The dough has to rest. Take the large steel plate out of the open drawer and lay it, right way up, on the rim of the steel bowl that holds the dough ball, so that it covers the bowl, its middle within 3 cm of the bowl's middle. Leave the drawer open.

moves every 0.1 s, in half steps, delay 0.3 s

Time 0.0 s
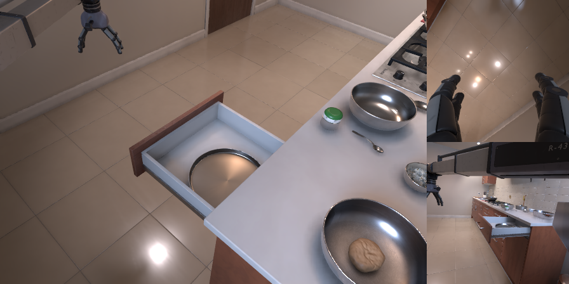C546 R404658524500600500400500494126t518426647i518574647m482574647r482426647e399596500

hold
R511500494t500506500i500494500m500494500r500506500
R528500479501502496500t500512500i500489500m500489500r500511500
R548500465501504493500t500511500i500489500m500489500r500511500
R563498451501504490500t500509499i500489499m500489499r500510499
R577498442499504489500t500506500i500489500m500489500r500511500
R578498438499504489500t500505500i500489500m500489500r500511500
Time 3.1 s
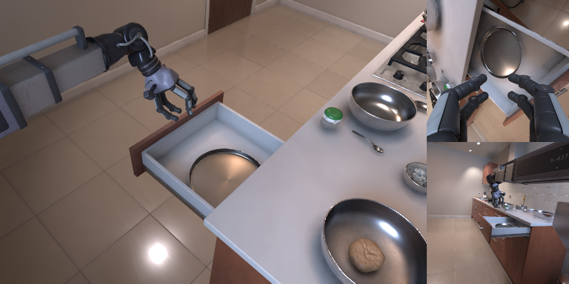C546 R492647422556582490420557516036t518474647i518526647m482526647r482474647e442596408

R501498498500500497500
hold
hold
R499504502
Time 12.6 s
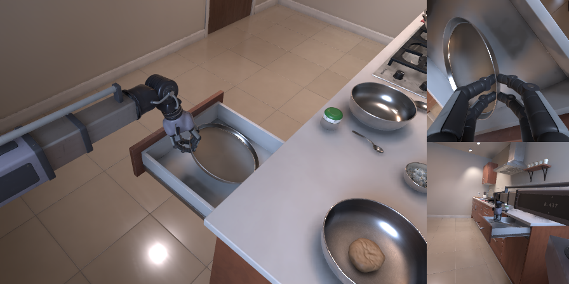C546 R496683426532594505407533485000t518493647i518505645m482504645r482492647e459625404

R500442500e497456500
R500442500e497456500
R500444500e497456500
R500442500e496456499
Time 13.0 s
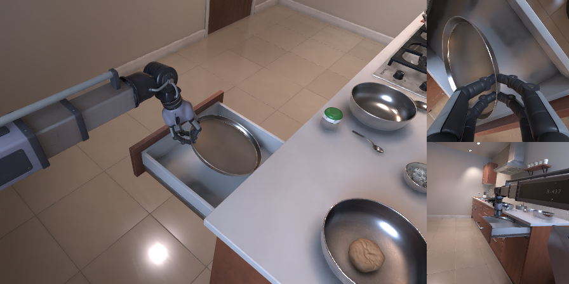C546 R496673426533594505407533485000t518493646i518505645m482504645r482492647e459615404

R498444499e496456499
R498442499e496456499
R500446500m500459466r500547459e499456502
R500454500e503456503
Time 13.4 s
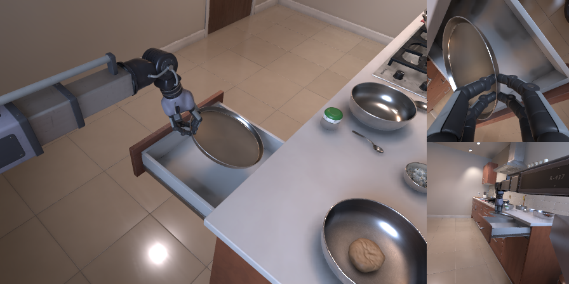C546 R496663426533594505407533485000t518493646i518505645m482504645r482492647e459605404

R500466500e504466501
R500482500e502484501
hold
hold
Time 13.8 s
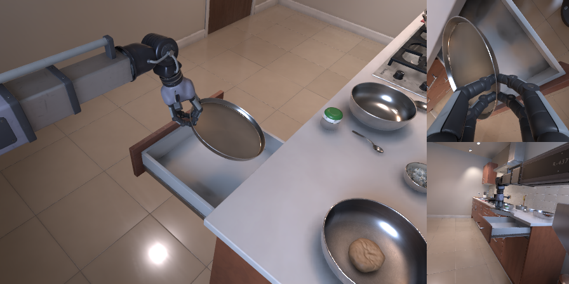C546 R496654426531595505406532485000t518493646i518505645m482504645r482492647e460596404

hold
Ri499457464m499459466r499547458
hold
R502494494501502493500
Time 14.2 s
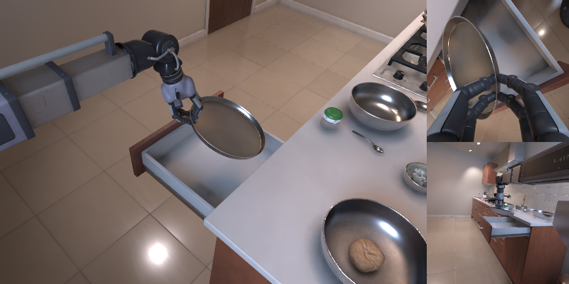C546 R496654426531595505406532485000t518493646i518505645m482504645r482492647e460595404

R509488487502502483500
R517480475502502476500
R524474466502504470500
R535468453502506467500
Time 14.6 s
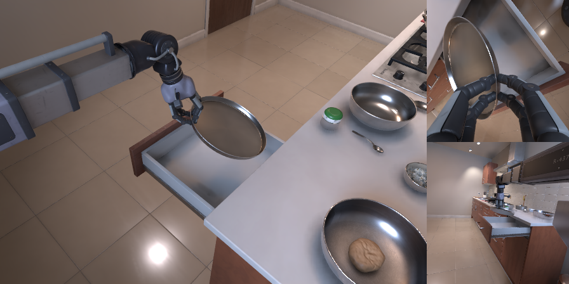C546 R497653424536593505408536486000t518493646i518505645m482504645r482492647e458595403

R547462440500506463500
R557464428502506467500i499457465m499460467r499547457
R565474421501508477500
R569484417500510487500
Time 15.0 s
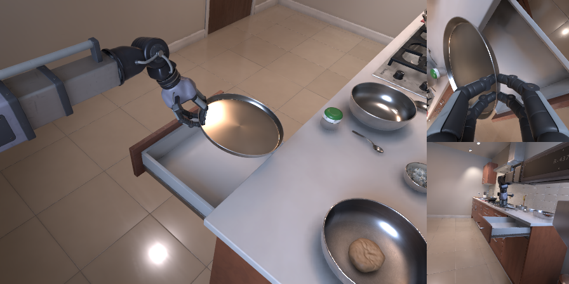C546 R506647415555583505417555490000t518493646i518505645m482504645r482492647e454595394

R571492418500510494500
R569494417500510497500
R570494415500510497500
R569494417500510497500
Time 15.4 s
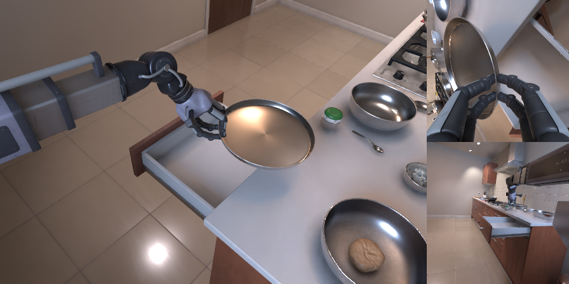C546 R521644397563578502422563495000t518493646i518505645m482504645r482492647e462596381

R572496417500510497500
R572496417500508497500
R569494417500508497500
R568494418498510496500
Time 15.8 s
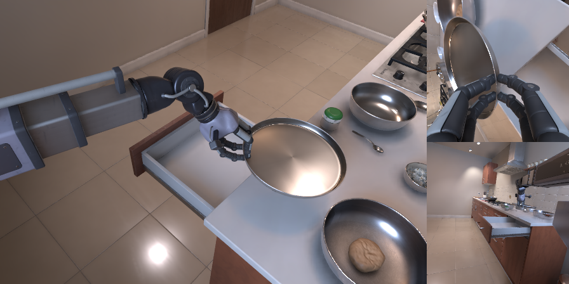C546 R536643379563578497422563501000t518493646i518505645m482504645r482492647e476596368

R570496415498510496500i499458465m499460468r499547456
R572496417500510497500
R569496417500510497500
R564494423500510497500
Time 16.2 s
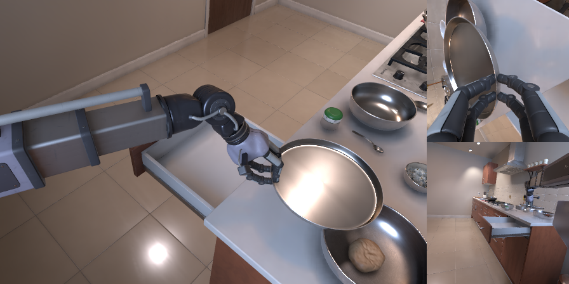C546 R552643361563578493423563506000t518493646i518505645m482504645r482492647e490596356

R561494426498508496500
R552494439498506496500
R542496452500506497500
R530496462500506497500
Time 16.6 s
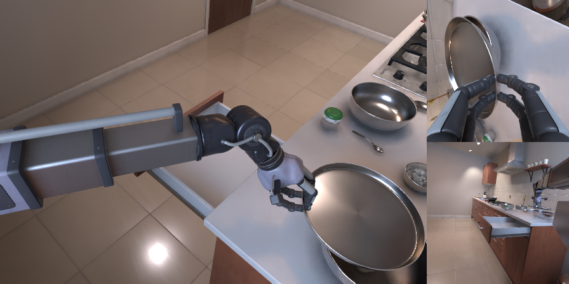C546 R567643344562578489423563511000t518493646i518505645m482504645r482492647e505596344

R519496474t502535474i499458465m499460468r499547455
R512494484
Ri499458466m499460469r499547455
R500496500
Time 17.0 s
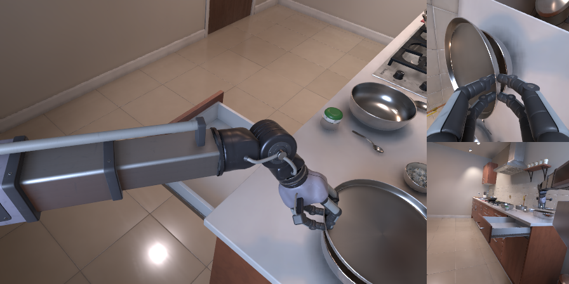C546 R574643336562578487424563514000t518493646i518505645m482504645r482492647e512596338

hold
hold
hold
hold
